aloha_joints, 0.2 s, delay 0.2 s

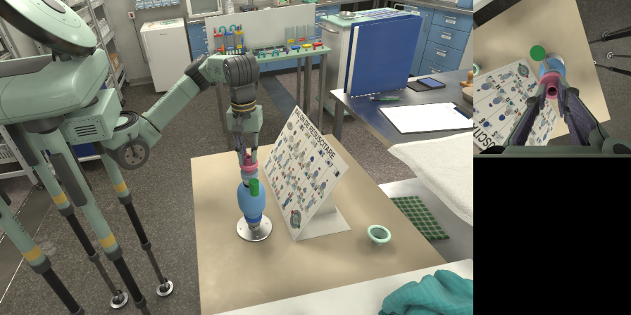R joints -34 115 67 106 59 103 34, 594 -183 296, 0 0 -100, -90 43 0, 20. Torso joints 601. Base. Camera 493 -862 767, 8 82 -57, 98 -16 -10
[-0.598, 2.001, 1.166, 1.856, 1.028, 1.798, 0.600, 0.16, 0.601, 0.000, 0.000, 0.000]

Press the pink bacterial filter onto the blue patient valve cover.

[-0.598, 1.988, 1.183, 1.871, 1.042, 1.784, 0.598, 0.10, 0.601, 0.000, 0.000, 0.000]
